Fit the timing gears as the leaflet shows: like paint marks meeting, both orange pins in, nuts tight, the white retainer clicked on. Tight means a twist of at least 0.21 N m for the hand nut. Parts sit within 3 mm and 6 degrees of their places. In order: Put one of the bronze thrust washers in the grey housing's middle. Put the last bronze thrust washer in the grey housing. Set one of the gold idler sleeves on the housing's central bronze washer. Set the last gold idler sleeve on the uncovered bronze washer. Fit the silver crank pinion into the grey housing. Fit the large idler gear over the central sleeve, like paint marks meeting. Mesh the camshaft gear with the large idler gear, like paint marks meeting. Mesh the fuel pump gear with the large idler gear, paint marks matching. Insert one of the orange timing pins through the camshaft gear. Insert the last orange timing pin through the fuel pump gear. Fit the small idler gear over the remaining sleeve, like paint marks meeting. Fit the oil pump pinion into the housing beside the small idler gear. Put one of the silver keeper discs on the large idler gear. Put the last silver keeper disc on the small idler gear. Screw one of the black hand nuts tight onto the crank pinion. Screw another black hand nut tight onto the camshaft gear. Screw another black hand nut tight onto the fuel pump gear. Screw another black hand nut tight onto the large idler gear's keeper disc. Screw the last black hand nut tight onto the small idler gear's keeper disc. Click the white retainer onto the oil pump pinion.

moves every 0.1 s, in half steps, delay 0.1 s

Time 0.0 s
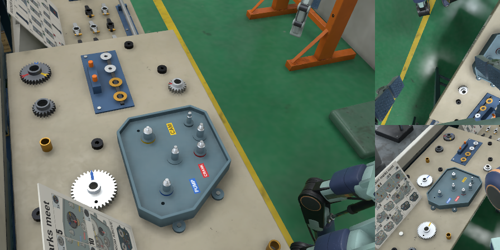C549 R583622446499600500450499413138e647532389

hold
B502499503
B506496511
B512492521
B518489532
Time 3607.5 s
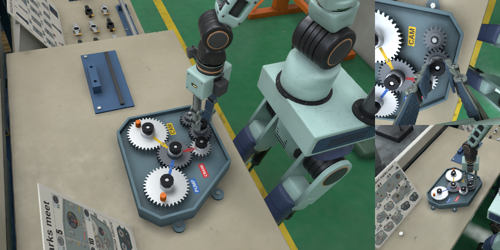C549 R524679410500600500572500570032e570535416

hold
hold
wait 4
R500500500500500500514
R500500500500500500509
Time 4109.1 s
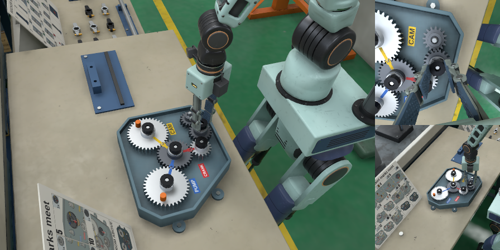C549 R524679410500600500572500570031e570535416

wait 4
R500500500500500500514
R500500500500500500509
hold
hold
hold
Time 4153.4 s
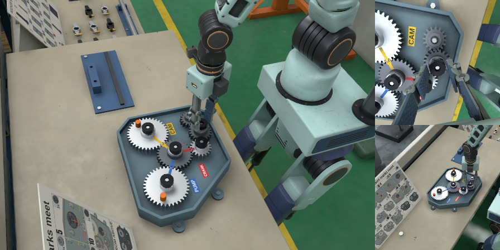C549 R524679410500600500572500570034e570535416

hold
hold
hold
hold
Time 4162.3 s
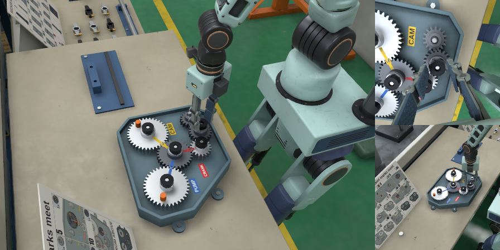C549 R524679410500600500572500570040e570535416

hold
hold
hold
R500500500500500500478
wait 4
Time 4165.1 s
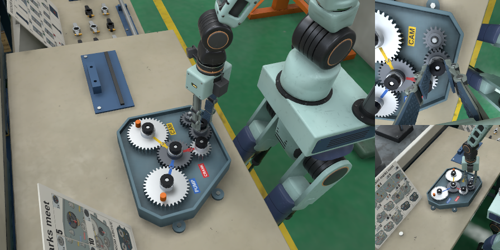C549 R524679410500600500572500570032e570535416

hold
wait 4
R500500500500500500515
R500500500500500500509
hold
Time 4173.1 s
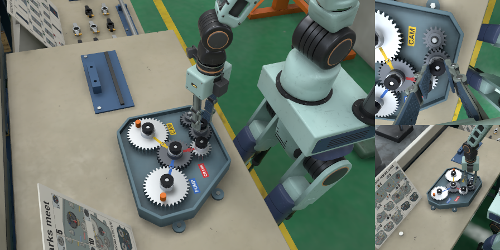C549 R524679410500600500572500570031e570535416

hold
hold
hold
R500500500500500500514
R500500500500500500509
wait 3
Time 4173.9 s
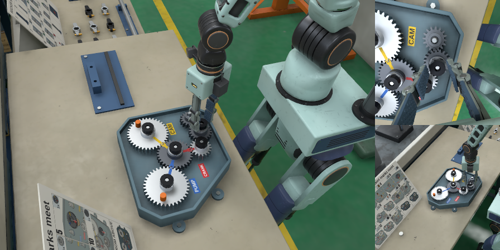C549 R524679410500600500572500570040e570535416

hold
hold
hold
R500500500500500500478
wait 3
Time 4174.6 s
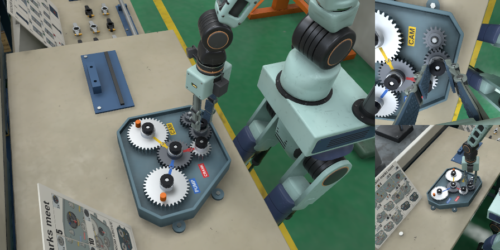C549 R524679410500600500572500570032e570535416

hold
hold
hold
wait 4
R500500500500500500515
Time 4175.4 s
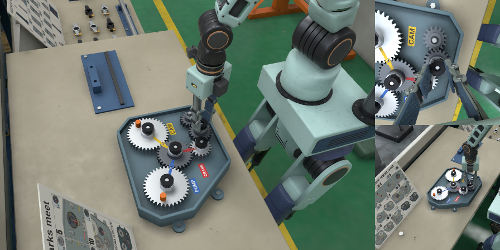C549 R524679410500600500572500570031e570535416

R500500500500500500509
hold
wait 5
R500500500500500500478
hold
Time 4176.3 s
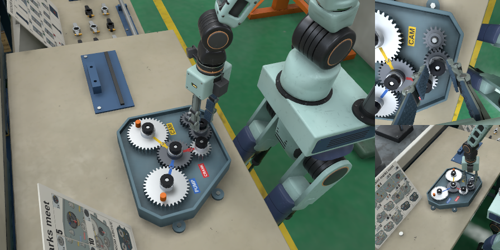C549 R524679410500600500572500570040e570535416

hold
hold
hold
hold
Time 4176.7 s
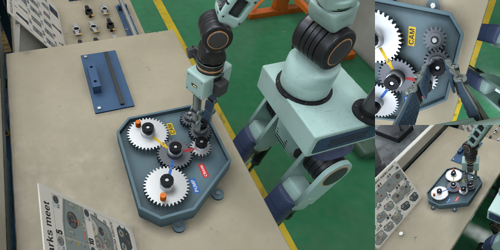C549 R524679410500600500572500570032e570535416

hold
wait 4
R500500500500500500514
R500500500500500500509
hold
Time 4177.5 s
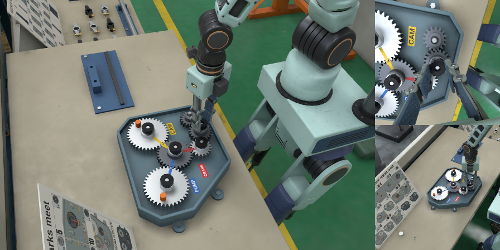C549 R524679410500600500572500570032e570535416

hold
hold
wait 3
R500500500500500500478
hold
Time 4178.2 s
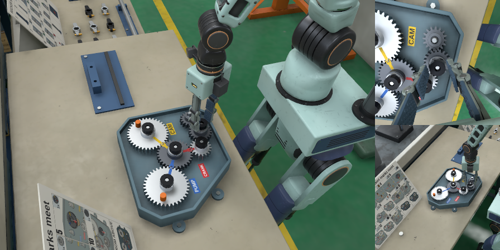C549 R524679410500600500572500570040e570535416

hold
hold
hold
hold
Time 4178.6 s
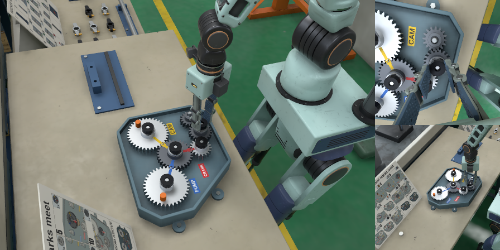C549 R524679410500600500572500570032e570535416

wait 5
R500500500500500500514
R500500500500500500509
hold
hold
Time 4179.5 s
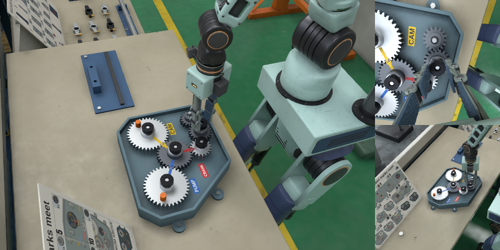C549 R524679410500600500572500570037e570535416

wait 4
R500500500500500500478
hold
hold
hold
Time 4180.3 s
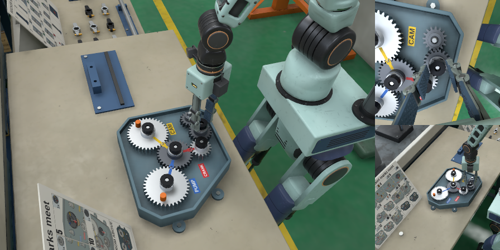C549 R524679410500600500572500570034e570535416

hold
hold
hold
hold
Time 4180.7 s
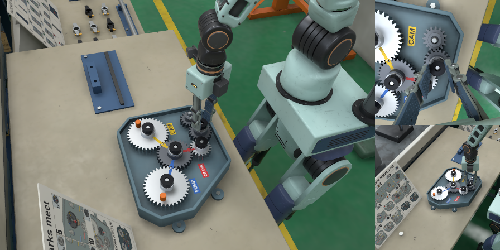C549 R524679410500600500572500570031e570535416

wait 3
R500500500500500500514
R500500500500500500509
hold
hold
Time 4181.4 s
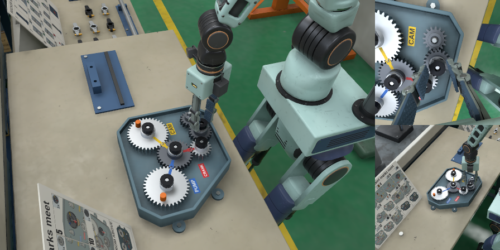C549 R524679410500600500572500570040e570535416

hold
hold
hold
hold
R500500500500500500478
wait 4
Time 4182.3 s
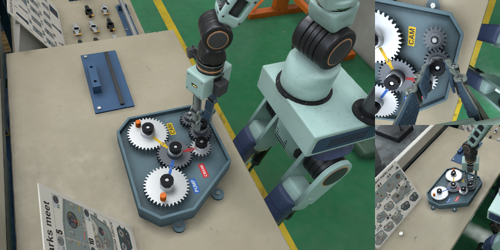C549 R524679410500600500572500570032e570535416

hold
hold
hold
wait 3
R500500500500500500514
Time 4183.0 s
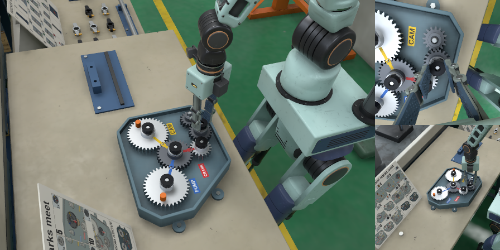C549 R524679410500600500572500570031e570535416

R500500500500500500509
hold
hold
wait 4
R500500500500500500478
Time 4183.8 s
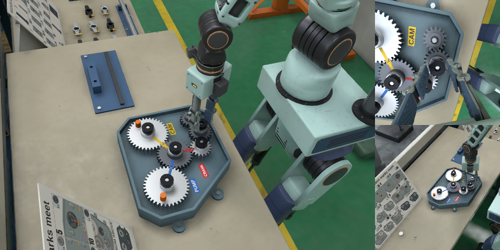C549 R524679410500600500572500570040e570535416

hold
hold
hold
hold
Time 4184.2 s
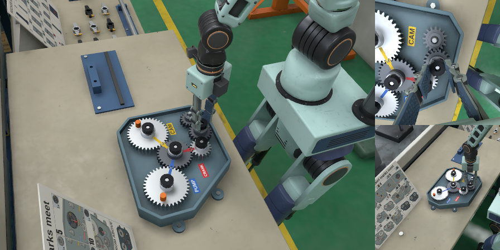C549 R524679410500600500572500570032e570535416

hold
hold
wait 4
R500500500500500500515
R500500500500500500509
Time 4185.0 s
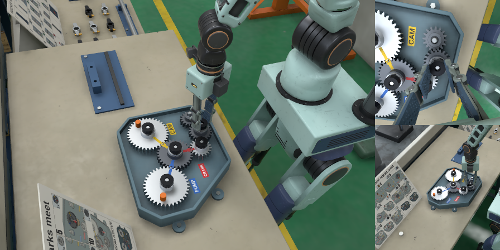C549 R524679410500600500572500570031e570535416

hold
hold
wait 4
R500500500500500500478
hold
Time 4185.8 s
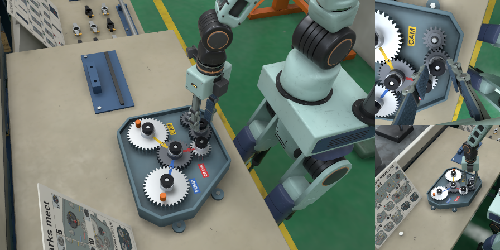C549 R524679410500600500572500570040e570535416

hold
hold
hold
hold
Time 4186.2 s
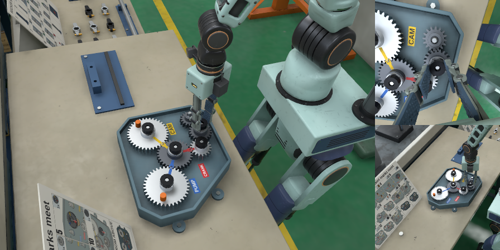C549 R524679410500600500572500570031e570535416

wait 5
R500500500500500500514
R500500500500500500509
hold
hold
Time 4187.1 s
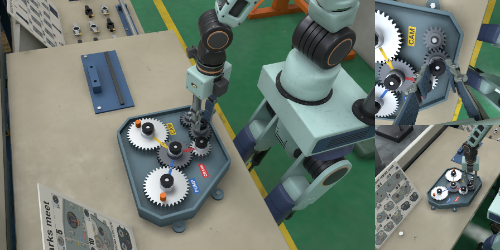C549 R524679410500600500572500570038e570535416

hold
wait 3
R500500500500500500478
hold
hold
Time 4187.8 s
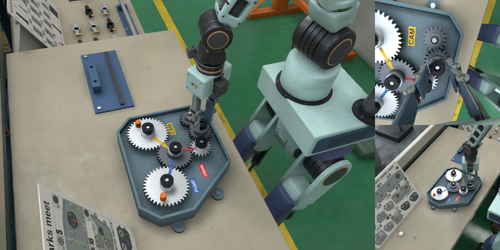C549 R524679410500600500572500570034e570535416

hold
hold
hold
hold
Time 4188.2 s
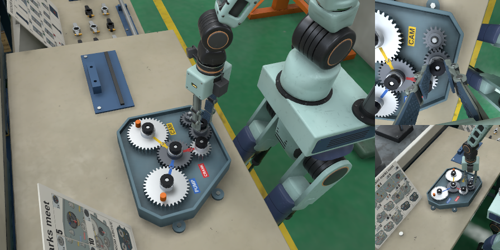C549 R524679410500600500572500570031e570535416

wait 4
R500500500500500500514
R500500500500500500509
hold
hold
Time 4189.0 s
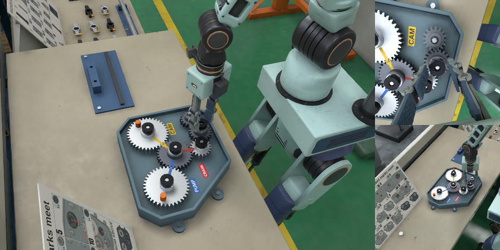C549 R524679410500600500572500570041e570535416

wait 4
R500500500500500500478
hold
hold
hold
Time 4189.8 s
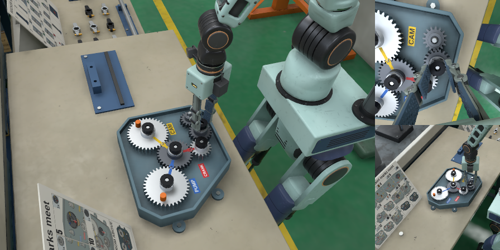C549 R524679410500600500572500570032e570535416

hold
hold
hold
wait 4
R500500500500500500515
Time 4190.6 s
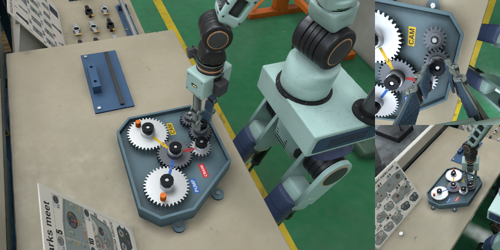C549 R524679410500600500572500570031e570535416

R500500500500500500509
hold
hold
hold
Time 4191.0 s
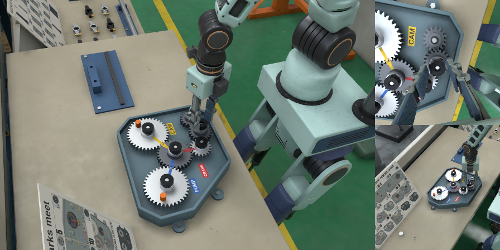C549 R524679410500600500572500570040e570535416

hold
hold
hold
R500500500500500500478
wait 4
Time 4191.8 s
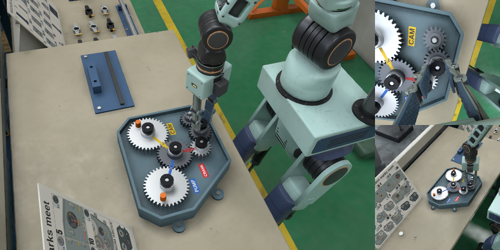C549 R524679410500600500572500570032e570535416

hold
hold
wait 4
R500500500500500500514
R500500500500500500509
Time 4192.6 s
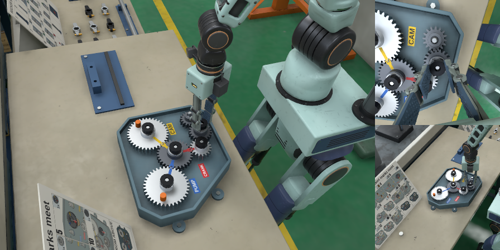C549 R524679410500600500572500570031e570535416

hold
hold
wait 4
R500500500500500500478
hold
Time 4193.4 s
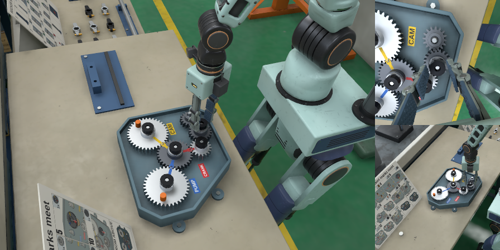C549 R524679410500600500572500570040e570535416

hold
hold
hold
hold
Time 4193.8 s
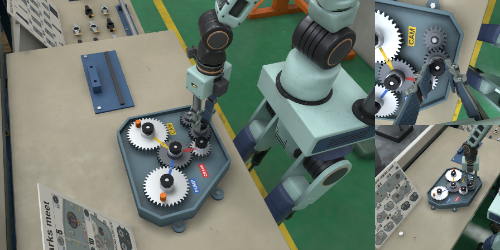C549 R524679410500600500572500570032e570535416

hold
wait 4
R500500500500500500515
R500500500500500500509
hold
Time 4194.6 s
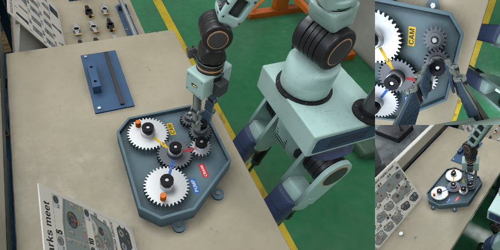C549 R524679410500600500572500570032e570535416

hold
hold
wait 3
R500500500500500500478
hold
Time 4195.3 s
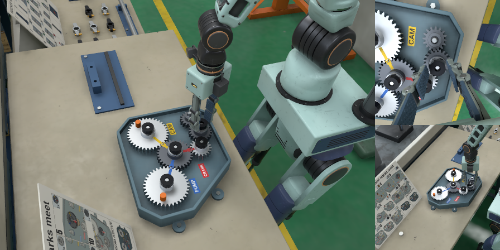C549 R524679410500600500572500570040e570535416

hold
hold
hold
hold
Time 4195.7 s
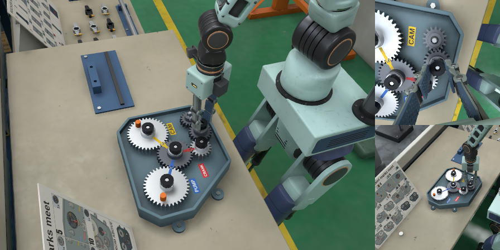C549 R524679410500600500572500570032e570535416

hold
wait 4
R500500500500500500515
R500500500500500500509
hold
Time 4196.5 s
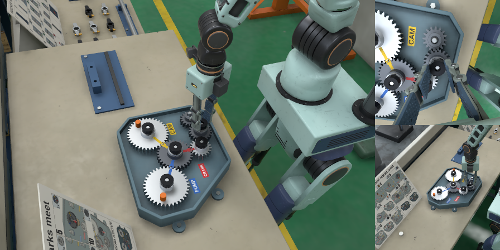C549 R524679410500600500572500570035e570535416

hold
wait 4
R500500500500500500478
hold
hold
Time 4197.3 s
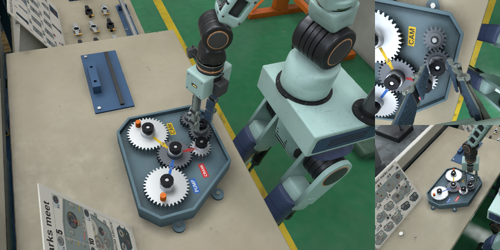C549 R524679410500600500572500570040e570535416

hold
hold
hold
hold
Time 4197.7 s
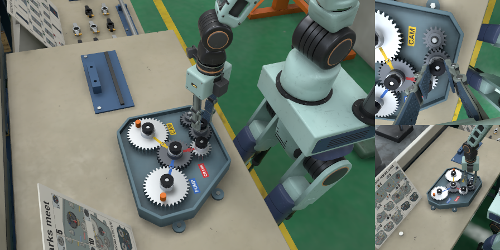C549 R524679410500600500572500570031e570535416

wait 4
R500500500500500500515
R500500500500500500509
hold
hold
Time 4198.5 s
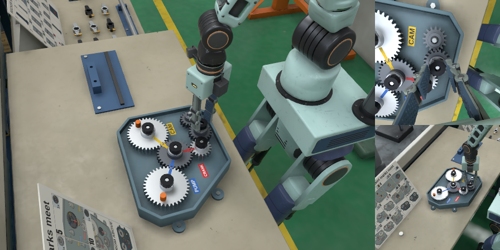C549 R524679410500600500572500570040e570535416

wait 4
R500500500500500500478
hold
hold
hold
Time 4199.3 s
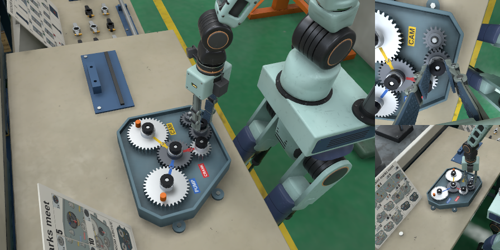C549 R524679410500600500572500570032e570535416

hold
hold
hold
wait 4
R500500500500500500515
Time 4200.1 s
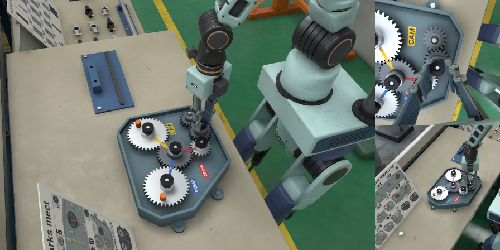C549 R524679410500600500572500570031e570535416

R500500500500500500509
hold
hold
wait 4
R500500500500500500478
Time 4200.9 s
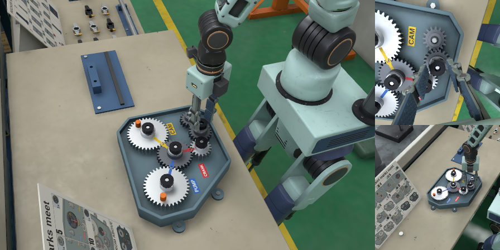C549 R524679410500600500572500570040e570535416

hold
hold
hold
hold
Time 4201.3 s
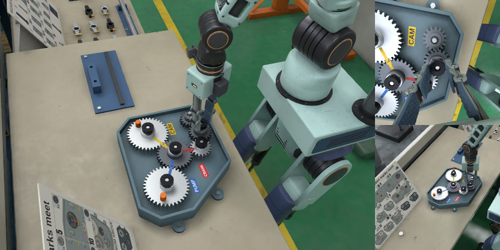C549 R524679410500600500572500570032e570535416

hold
hold
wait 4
R500500500500500500515
R500500500500500500509
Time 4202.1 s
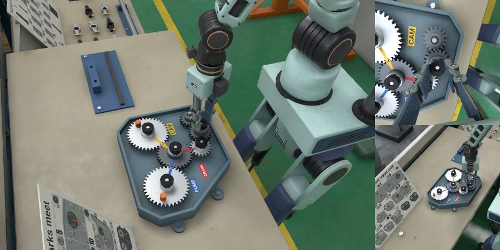C549 R524679410500600500572500570031e570535416

hold
hold
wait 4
R500500500500500500478
hold
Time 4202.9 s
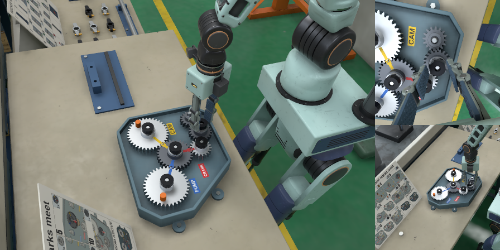C549 R524679410500600500572500570040e570535416

hold
hold
hold
hold
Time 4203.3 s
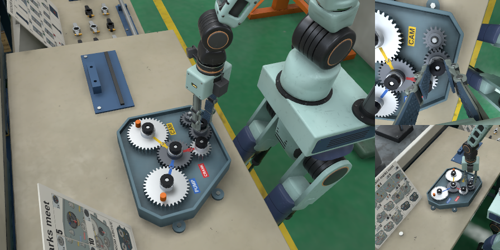C549 R524679410500600500572500570031e570535416

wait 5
R500500500500500500515
R500500500500500500509
hold
hold
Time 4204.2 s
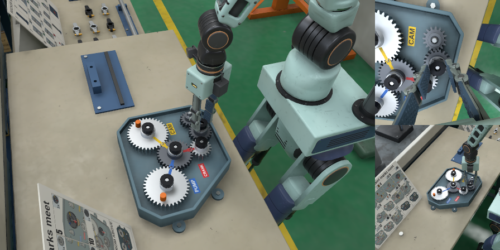C549 R524679410500600500572500570040e570535416

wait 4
R500500500500500500478
hold
hold
hold
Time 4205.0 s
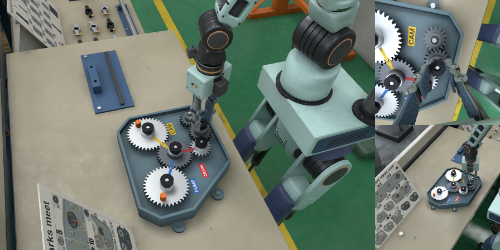C549 R524679410500600500572500570032e570535416

hold
hold
hold
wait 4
R500500500500500500515
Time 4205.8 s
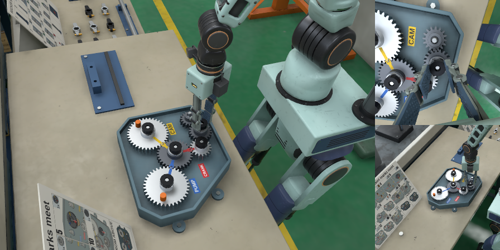C549 R524679410500600500572500570031e570535416

R500500500500500500509
hold
hold
hold
